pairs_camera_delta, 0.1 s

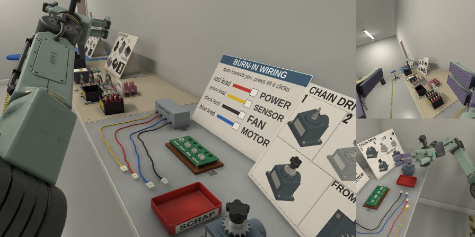R -258 -277 704, -10 -53 84, 92 27 28, 120. Camera 1296, 0 -92 -39

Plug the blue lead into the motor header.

position x=+11 y=+33 z=-1 rotation rx=+1.8 ry=-1.9 rz=-6.5 grip=+1
